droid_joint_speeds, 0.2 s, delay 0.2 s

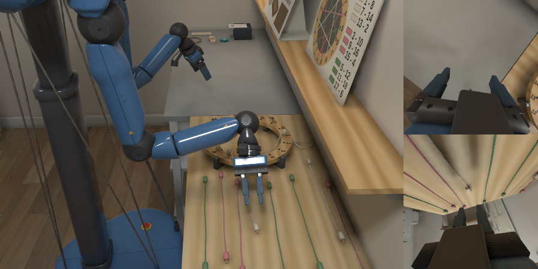R joints 0 2 102 -47 -102 -90, 439 -374 843, -4 -72 -70, 98 -16 11, 28. L joints 34 -10 134 4 -97 -11, 388 403 904, 42 20 -89, 37 -93 -3, 94. Torso joints 651. Base. Camera 215 -1175 1578, 9 84 -53, 99 -12 -2

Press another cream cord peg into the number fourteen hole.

[-0.01, 0.00, -0.15, -0.10, 0.10, -0.01, 0.70, 0.00, 0.00, 0.00, 0.00, 0.00, 0.00, 0.00, 0.000, 0.000, 0.000, 0.00]
